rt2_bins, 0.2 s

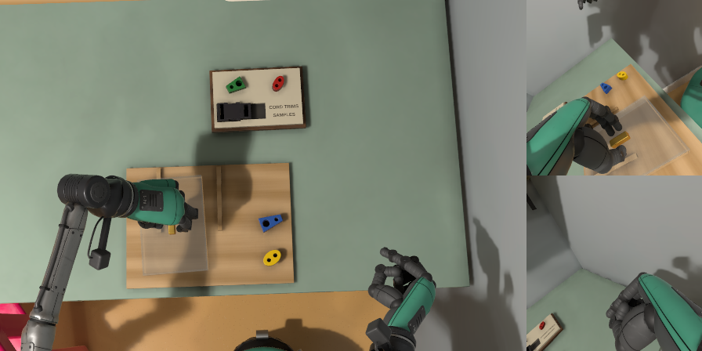R 392 286 200, 9 80 -59, 99 -12 0, 0, tips 21 44 80, 17 48 124, 6 44 74, -10 40 66, -22 39 60. L 129 533 58, -4 -6 -100, -87 48 0, 22, tips 15 -29 124, 24 -66 126, 6 -65 125, -10 -40 66, -21 -39 59. Base. Camera 177 302 1352, 10 16 -98, 85 -53 0

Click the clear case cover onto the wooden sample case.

0 128 128 128 128 128 128 255 128 128 128 128 128 128 128 128 128 128 128 128 128 128 128 128 128 125 128 128 128 197 128 128 128 128 128 128 128 128 128 128 128 128 128 128 128 128 128 128
